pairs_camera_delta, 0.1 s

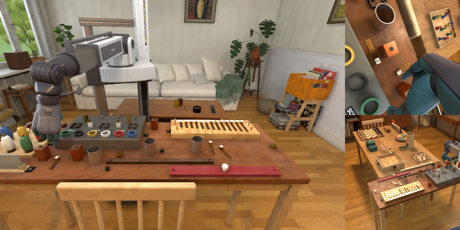R -427 76 613, -40 58 70, 26 81 -52, 35, tips 15 10 122, 15 84 123, 6 36 87, -9 31 78, -18 32 70. Base. Camera 426, 2 -90 -44

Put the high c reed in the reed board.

position x=+4 y=+3 z=-8 rotation rx=-8.8 ry=+3.5 rz=-0.7 grip=-9 thumb thumb_x=+0 thumb_y=+6 thumb_z=+0 index index_x=+0 index_y=-10 index_z=+0 middle middle_x=+0 middle_y=+0 middle_z=+0 ring ring_x=+0 ring_y=+0 ring_z=-1 little little_x=+1 little_y=+1 little_z=+0 | base forward=+0 left=+0 turn_left=+0.0
